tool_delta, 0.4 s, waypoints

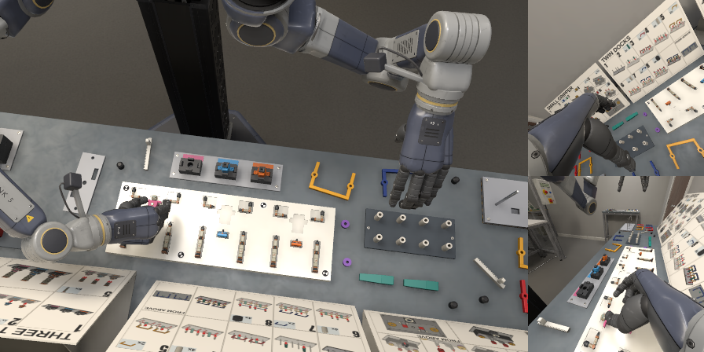R -206 929 292, 13 79 59, 99 -6 -13, 18, tips 15 24 124, 15 70 125, 6 43 74, -10 41 66, -21 40 59. L 245 725 290, 0 100 0, 12 0 99, 96, tips 15 12 123, 21 -106 124, 4 -106 125, -13 -107 122, -28 -104 102. Base. Camera 1006, 2 93 36, 100 -2 0

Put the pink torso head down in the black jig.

R494486509506509504499t500500500i499500500m500500500r500500500l500500499 L500500500500500500500 B500500500
